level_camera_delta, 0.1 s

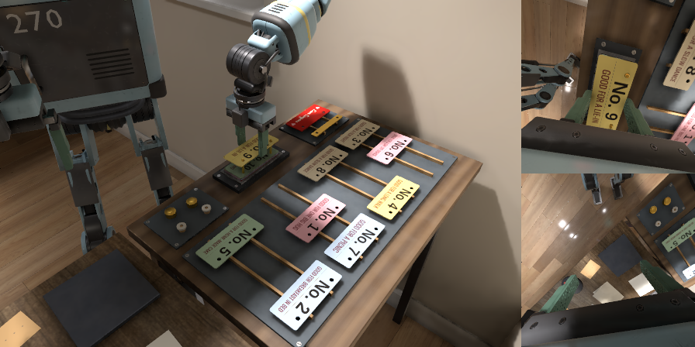R -358 372 461, 0 100 0, 95 0 32, 110. L -30 566 780, 0 100 0, 76 -1 -65, 57. Base. Camera 627, -1 64 77, 100 2 0

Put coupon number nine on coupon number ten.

R500500500 L500503500500500500494 B500500500
